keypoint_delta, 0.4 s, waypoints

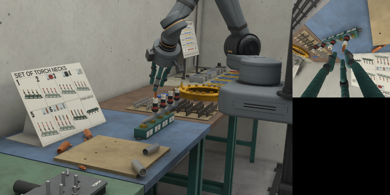R 49 262 1499, -15 80 58, -17 55 -82, 31. Base. Camera 475, 1 21 98, 100 -3 0

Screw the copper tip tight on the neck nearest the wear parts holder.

R490476540504552433534523419
